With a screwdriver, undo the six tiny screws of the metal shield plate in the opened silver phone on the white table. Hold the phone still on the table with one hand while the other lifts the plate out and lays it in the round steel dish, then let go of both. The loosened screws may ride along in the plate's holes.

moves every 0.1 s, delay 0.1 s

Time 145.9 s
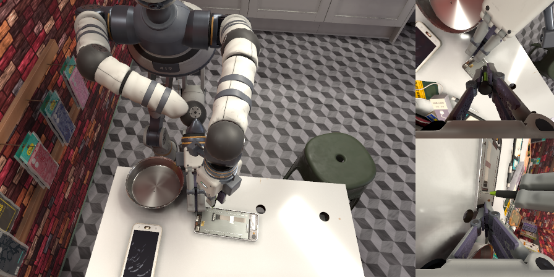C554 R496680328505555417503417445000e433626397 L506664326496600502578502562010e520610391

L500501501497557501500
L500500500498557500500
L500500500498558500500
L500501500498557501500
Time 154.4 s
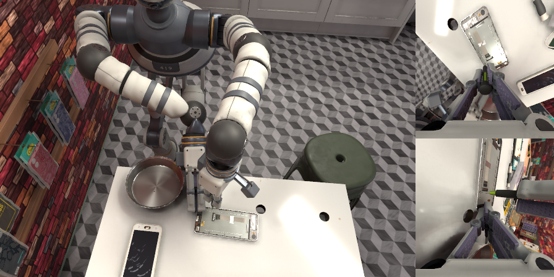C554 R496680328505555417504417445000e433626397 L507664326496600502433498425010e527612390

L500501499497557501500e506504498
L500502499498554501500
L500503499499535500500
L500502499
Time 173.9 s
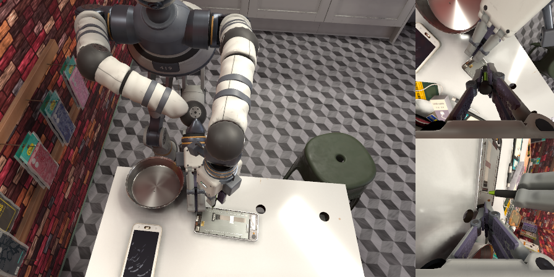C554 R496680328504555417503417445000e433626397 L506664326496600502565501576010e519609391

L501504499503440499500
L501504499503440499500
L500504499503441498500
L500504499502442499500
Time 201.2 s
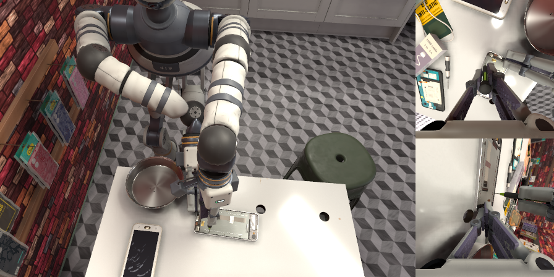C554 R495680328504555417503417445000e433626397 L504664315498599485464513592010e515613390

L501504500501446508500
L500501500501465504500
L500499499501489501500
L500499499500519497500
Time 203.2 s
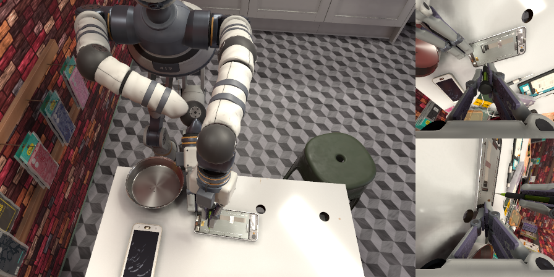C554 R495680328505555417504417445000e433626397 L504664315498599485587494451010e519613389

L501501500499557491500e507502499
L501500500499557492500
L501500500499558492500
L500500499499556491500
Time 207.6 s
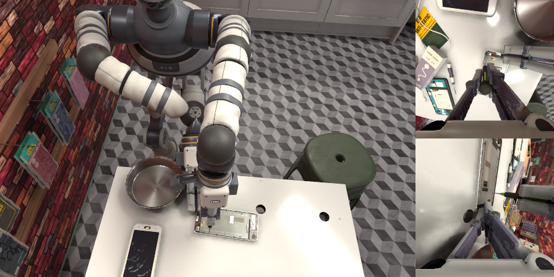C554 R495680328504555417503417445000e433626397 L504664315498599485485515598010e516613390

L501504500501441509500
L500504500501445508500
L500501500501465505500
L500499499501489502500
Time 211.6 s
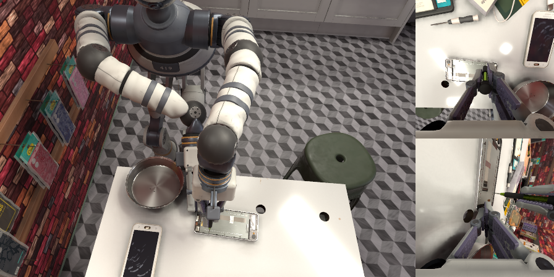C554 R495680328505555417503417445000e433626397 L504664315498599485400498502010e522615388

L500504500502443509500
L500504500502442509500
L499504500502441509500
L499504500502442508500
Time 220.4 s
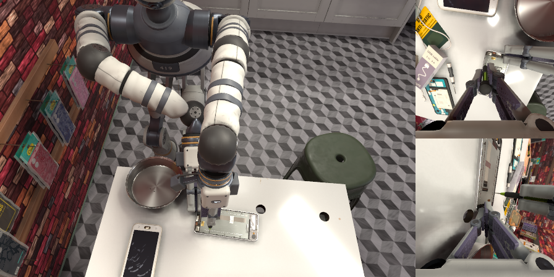C554 R495680328504555417503417445000e433626397 L504664314498599485483515597010e515613390

L500504500502442508500
L500504500502445509500
L500504500501464506500
hold
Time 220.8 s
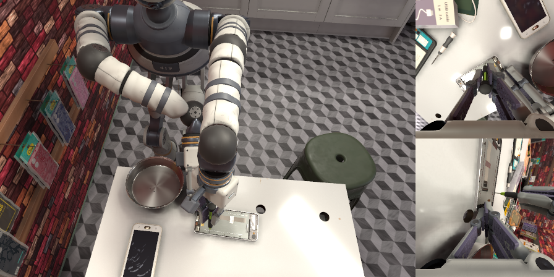C554 R495680328504555417503417445000e433626397 L505664315498599484419507559010e513613390

hold
hold
L500501500
L499499500501503500500
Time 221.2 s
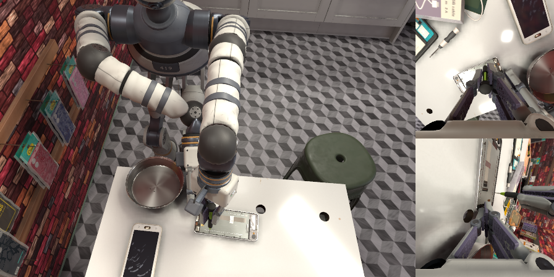C554 R495680328504555417503417445000e433626397 L505664315498599484416507554010e513612390

L499499500500522497500
L499499499499542493500
R500503500 L500500499499554492500
L500500499499556491500
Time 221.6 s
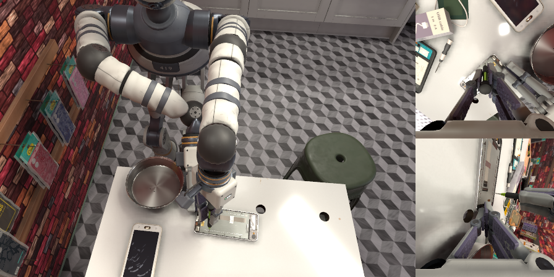C554 R495680328504555417503417445000e433626397 L504663315498599485443512582010e513613390

R500504500 L500500499499557491500
L499500500499557491500e506501499
L499501500499557492500
L500501500499557492500
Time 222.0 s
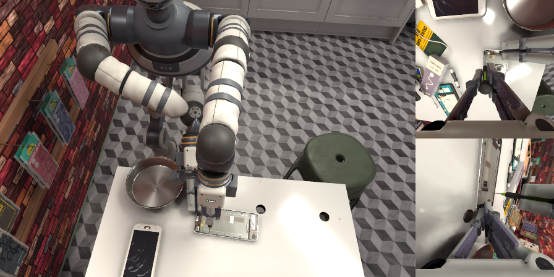C554 R495680328505555417504417445000e433626397 L504664315498599485522515596010e515613390

L500500500499557491500
L499500500499556491500
L499500500499556491500
L500501500499557491500
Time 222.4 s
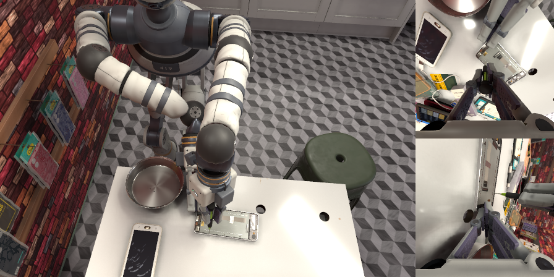C554 R495680328505555417504417445000e433626397 L504663315498599485586509550010e516613390

L500501500499557492500
L500500500499557492500
L500500500499557491500
L501500500499557491500
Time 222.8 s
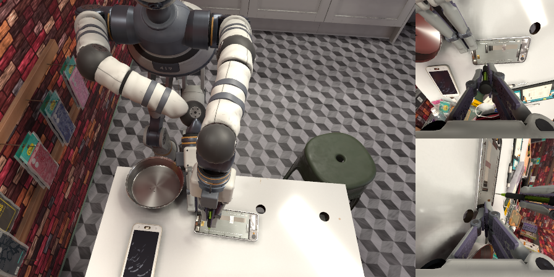C554 R495680328505555417504417445000e433626397 L504663315498599485596498471010e518613390

L501501500499556491500
L501501500499557491500
L500501500499557491500
L500501500499557491500
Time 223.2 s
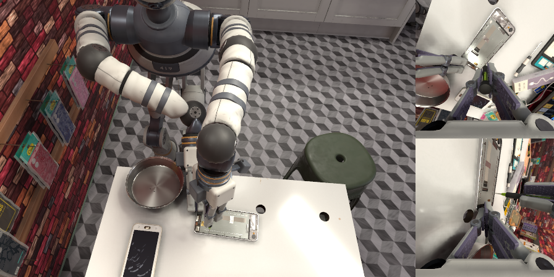C554 R495680328505555417504417445000e433626397 L504663315498599485544487411010e519613389

L501500500499556492500
L501500499499557492500
L501500499499557491500
R500503500 L500501499499557491500
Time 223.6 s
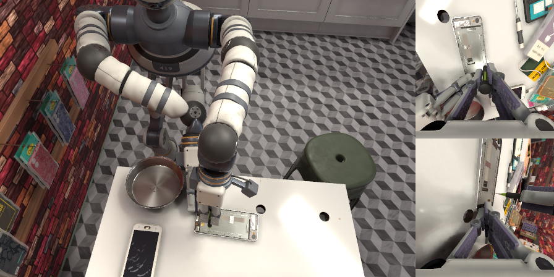C554 R495680328505555417504417445000e433626397 L504663315498599485465485407010e520614389

L500500499499557491500
L500501499499558492500
R500504500 L500501499499557492500
L501501499499553492500
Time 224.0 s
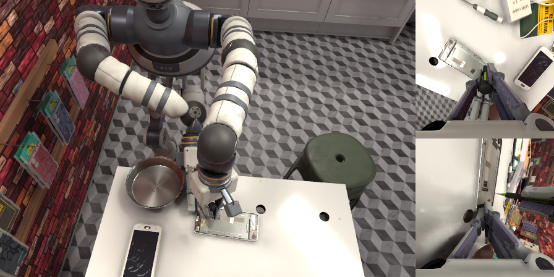C554 R495680328505556417504417445000e433626397 L504664315498599485408492463010e521615389

L501502499499534495500
L500503499499514498500
L500503500
L500504500
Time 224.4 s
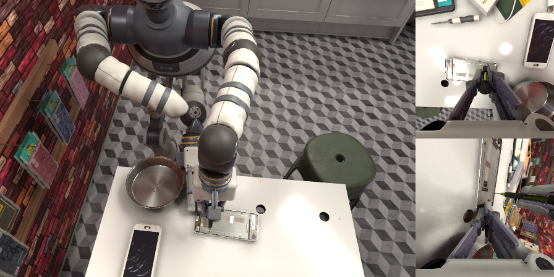C554 R495680328505555417504417445000e433626397 L505664315498599485400498503010e522615389

L500504499501500500500
hold
hold
hold
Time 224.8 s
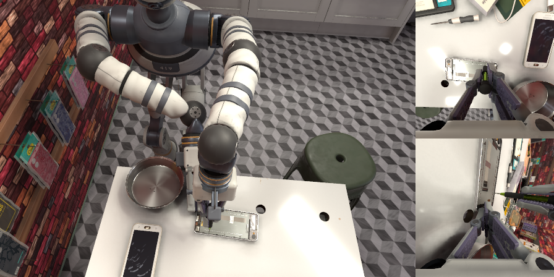C554 R495680328505555417503417445000e433626397 L505664315498599485400498503010e522615389

L500504500501477503500
L500504500501454507500
L499504500501443509500
L499504500502443509500e501500500
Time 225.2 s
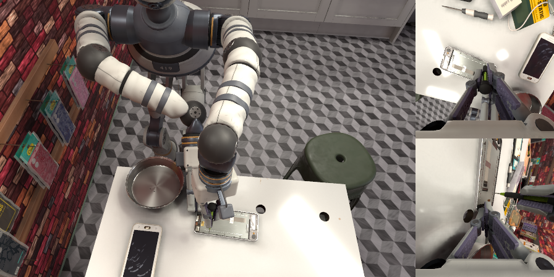C554 R495680328505555417503417445000e433626397 L505664315498599484407492464010e522614389

L499504500502442509500e499501498
L499504500502442509500e499501500
L499504500502442509500
L499504500502443509500
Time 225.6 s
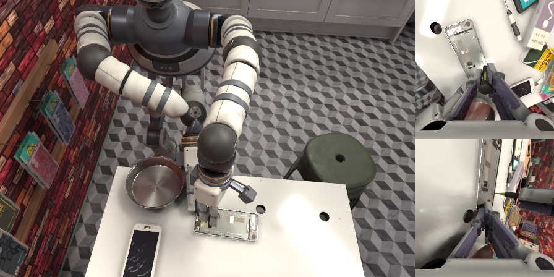C554 R495680328504555417503417445000e433626397 L504664315498599484464485408010e522613389

L499504499502442509500
L498504499502442509500
L498504499502442509500
L498504499501442509500
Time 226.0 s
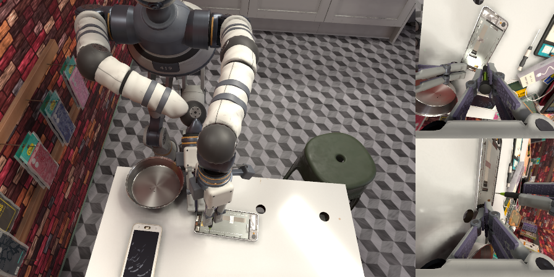C554 R495680328504555417503417445000e433626397 L504664315498599485543487411010e520613389

L499504499501441509500
L499504499502442509500
L499504498502442509500
L499504499502442509500
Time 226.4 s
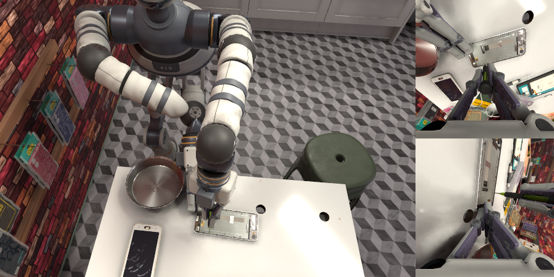C554 R495680328504555417503417445000e433626397 L504664315498599485596497471010e518613390

L499504499501442509500
L500504499501442509500
L500504499501442509500
L500504499502442509500
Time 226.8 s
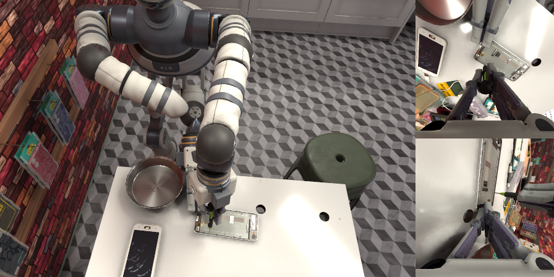C554 R495680328504555417503417445000e433626397 L504664315499599484586509550010e516613390

L500504499502443509500
L500504499502442509500
L500504499501442509500
L500504499501441509500
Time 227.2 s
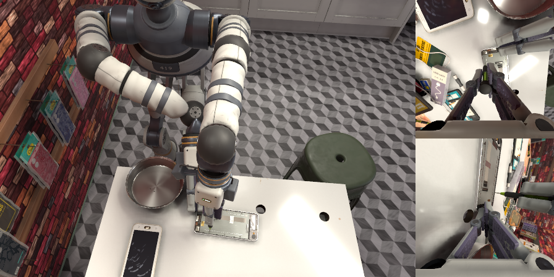C554 R495680328504555417503417445000e433626397 L504664315498599485522515596010e515613390

L500504499502442509500
L500504499502442509500
L500504500501443509500
L499504500501446509500
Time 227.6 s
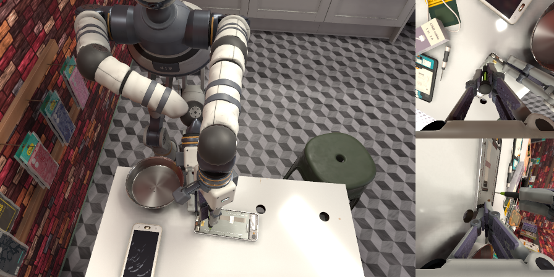C554 R495680328504555417503417445000e433626397 L505664315498599485444512582010e514613390

L499504499501464506500
L499502499500485502500
hold
hold
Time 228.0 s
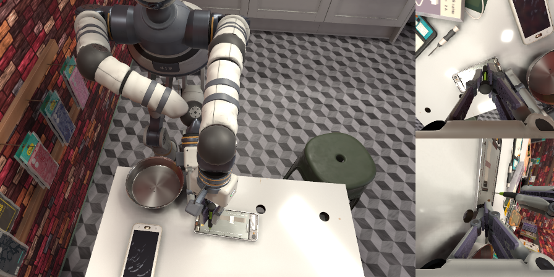C554 R495680328504555417503417445000e433626397 L504665315499599485415507552010e513612390

hold
L500499498500500501500
L500497498500504500500
L500497498500523497500
L499498499499543494500
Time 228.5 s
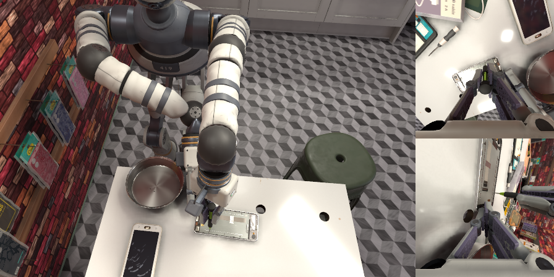C554 R495680328504555417503417445000e433626397 L505664315498599485416507553010e513613390

L499500499499554492500
L500500499499556492500
L500500499499557492500
L500501500499557491500
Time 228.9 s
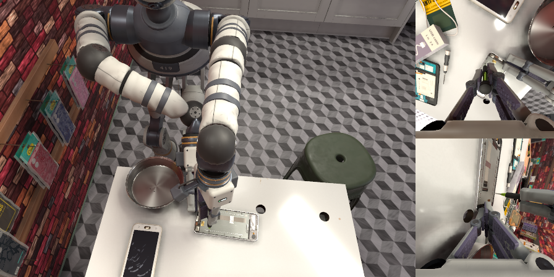C554 R495680328504555417503417445000e433626397 L504663314498599485469514594010e514614390

L499501500499556491500
L499500500499558491500
L499500500499558492500
L500501500499557492500
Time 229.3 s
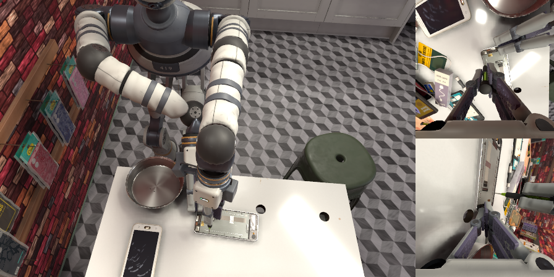C554 R495680328504555417503417445000e433626397 L504663315498599485549514586010e515614390

L500501500499556491500
L500500500499557491500
L499500500499557491500
L500500500499556492500e507500499
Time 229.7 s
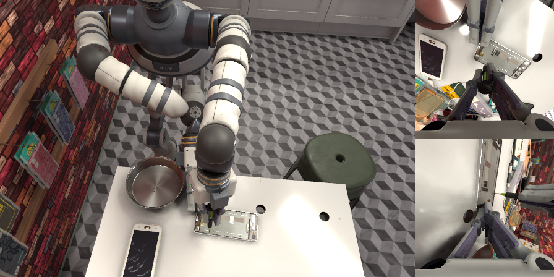C554 R495680328505555417503417445000e433626397 L504663315498599485597505522010e516613390

L500501500499557491500
L501500500499558491500
R500503500 L500501500499557491500
L501500500499556492500
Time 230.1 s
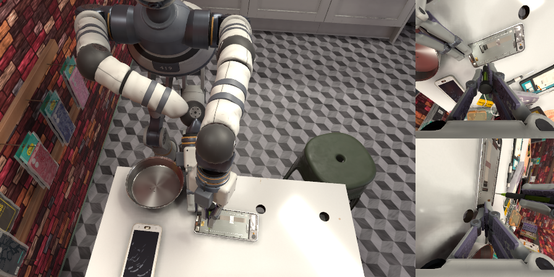C554 R495680328505555417503417445000e433626397 L504663315498599485577492437010e518613389

R500504500 L501501500499557492500
L501500500499557491500
L500501500499557491500
L500500500499557491500
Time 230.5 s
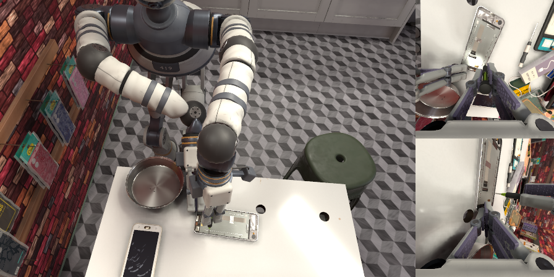C554 R495680328504555417504417445000e433626397 L504663315498599485516485402010e519613389

L501500499499557492500
L501500499499557492500
L501501499499556491500
L500500499498557491500
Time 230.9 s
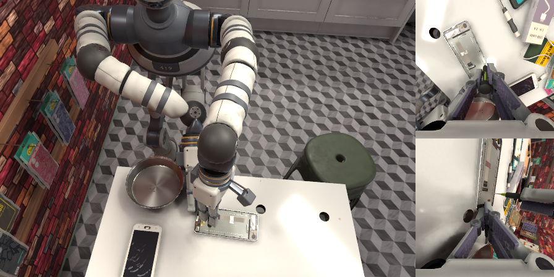C554 R495680328505555417504417445000e433626397 L504663315498599485439487422010e520614389

L500501499499557492500
L500501499499553492500
L500502499499535495500
L500503499
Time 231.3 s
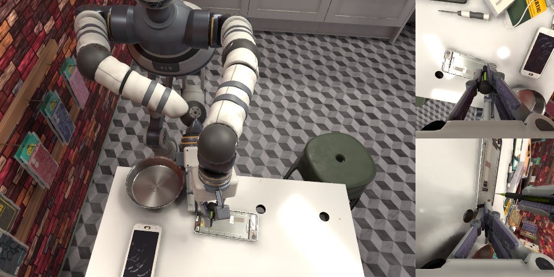C554 R495680328505555417504417445000e433626397 L504664315498599485401497490010e521615389

L500503499
L500504500
hold
hold
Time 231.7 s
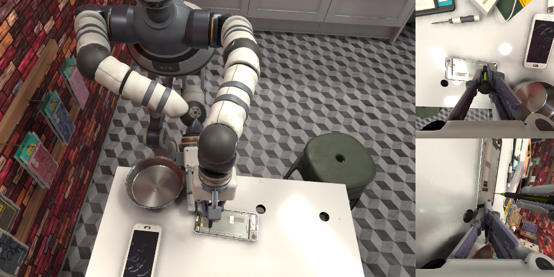C554 R495680328505555417504417445000e433626397 L504664315498599484400498502010e522614389

L500504499501500500500
hold
hold
hold
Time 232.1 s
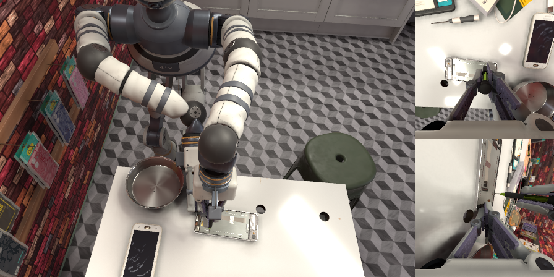C554 R495680328505555417503417445000e433626397 L505664315498599484400498502010e522614389

L500504500501477503500
L499504500502455506500
L499504500502443508500
L499504500502443509500
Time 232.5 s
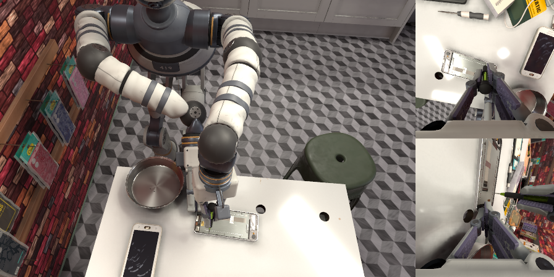C554 R495680328505555417504417445000e433626397 L505664315498599485404494472010e521614389

L499504500501442509500
L499504500502442509500e501501501
L499504500502442509500
L499504500502442509500
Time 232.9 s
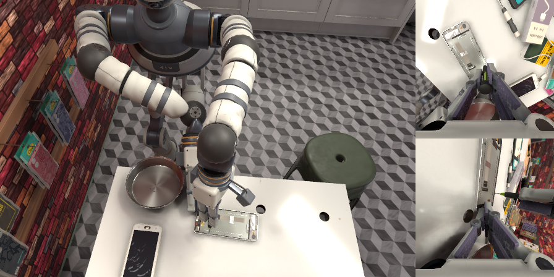C554 R495680328505555417503417445000e433626397 L504664315498599484455485412010e521613389

L499504499502442509500
L499504499502442509500
L499504499501442509500
L499504499501442509500
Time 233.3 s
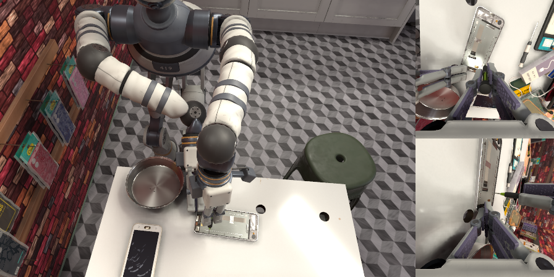C554 R495680328504555417503417445000e433626397 L504664315498599485535486407010e519613389

L499504499502442509500
L499504499502442509500
L499504499502442509500
L499504499502441509500
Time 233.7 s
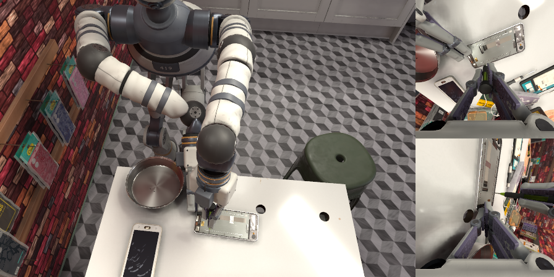C554 R495680328504555417503417445000e433626397 L504664315498599485592496462010e518613390

L499504499502442509500
L499504499502442509500
L500504499501442509500
L500504499502442509500
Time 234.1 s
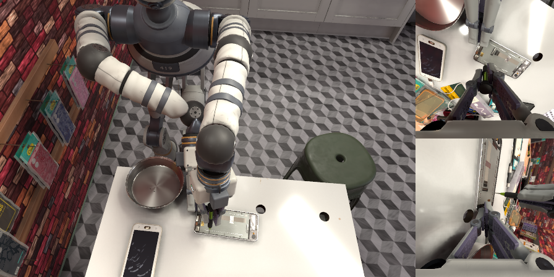C554 R495680328504555417503417445000e433626397 L504664315498599485591508541010e516613390

L500504499502442509500
L500504499502442509500
L500504500501442509500
L500504500501442509500
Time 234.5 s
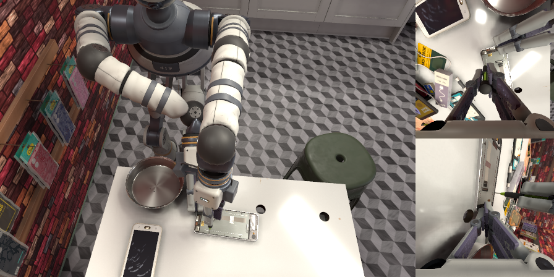C554 R495680328504555417503417445000e433626397 L504664314498599485531515594010e515613390

L500504500502443509500
L500504500502442509500
L500504500502441509500
L500503500502446509500
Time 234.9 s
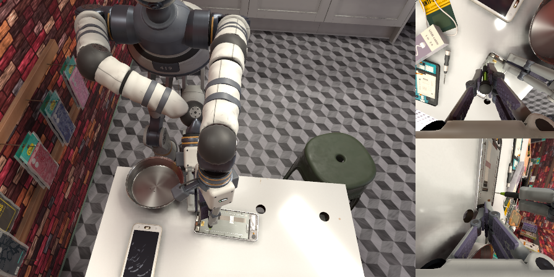C554 R495680328504555417503417445000e433626397 L504664315498599484452513587010e513612390

L499501500502465506500
L499499500501489502500
L499498500500519497500
R500503500 L500499499499542494500
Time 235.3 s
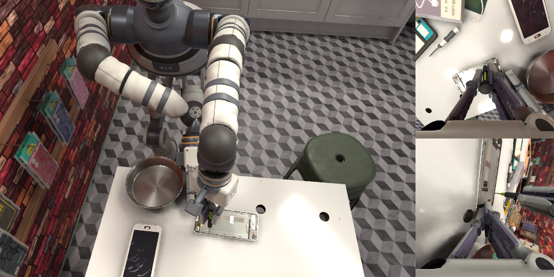C554 R495680328504555417503417445000e433626397 L504664315498599485417507556010e513613390

L500500499499554492500
L499501499499556491500
R500504500 L499500499499556491500
L499500500499557492500
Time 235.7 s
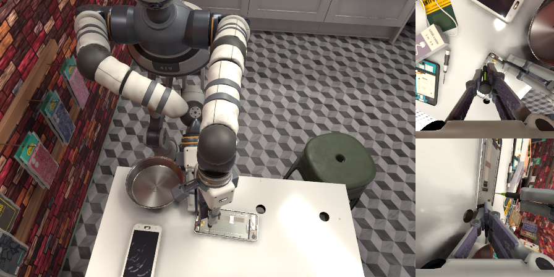C554 R495680328504556417504417444000e433626397 L504663314498599485469514594010e513613390

L500501500499558492500
L500501500499558491500
L499500500499556491500
L499500500499556492500
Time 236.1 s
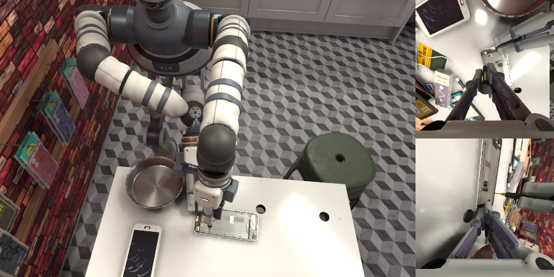C554 R495680328504555417504417445000e433626397 L504663315498599485557513581010e514613390

L500500500499557492500
L501501500499557491500
L500501500499557491500
L499500500499558491500
